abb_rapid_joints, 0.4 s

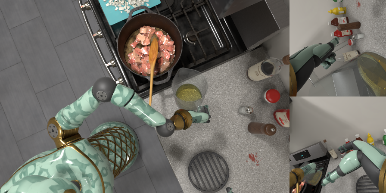R joints 153 77 55 108 122 40 -110, 428 -183 393, 20 92 -34, 97 -24 -8, 81, tips 13 -10 103, 18 89 104, 3 90 105. L joints 125 14 60 91 61 58 -148, 542 65 259, 54 52 -67, -72 69 -5, 0, tips 54 -81 66, 19 -37 52, 4 -38 47. Torso joints 783. Camera 352 97 1135, 2 8 -100, 91 -41 -2
T_ROB_R: MoveAbsJ [153.0,77.1,54.9,108.4,122.0,40.3,-109.8], vmax, fine, tool0;
T_ROB_R: g_MoveTo 80.6;
T_ROB_R: Set_thumb [12.6,-10.3,103.3];
T_ROB_R: Set_index [17.8,89.0,104.3];
T_ROB_R: Set_middle [3.4,89.6,105.3];
T_ROB_L: MoveAbsJ [125.1,14.3,60.4,90.5,60.6,57.6,-147.8], vmax, fine, tool0;
T_ROB_L: g_MoveTo 0.0;
T_ROB_L: Set_thumb [54.5,-80.6,65.9];
T_ROB_L: Set_index [19.1,-37.3,51.6];
T_ROB_L: Set_middle [4.5,-38.1,47.4];
Set_torso [782.7];

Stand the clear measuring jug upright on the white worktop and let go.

T_ROB_R: MoveAbsJ [153.0,77.3,54.9,108.4,122.0,40.5,-109.9], vmax, fine, tool0;
T_ROB_L: MoveAbsJ [129.4,26.5,61.5,90.3,66.3,58.5,-142.4], vmax, fine, tool0;
T_ROB_L: Set_thumb [53.7,-80.4,66.7];
T_ROB_L: Set_index [19.3,-38.8,47.4];
T_ROB_L: Set_middle [4.4,-41.9,43.8];
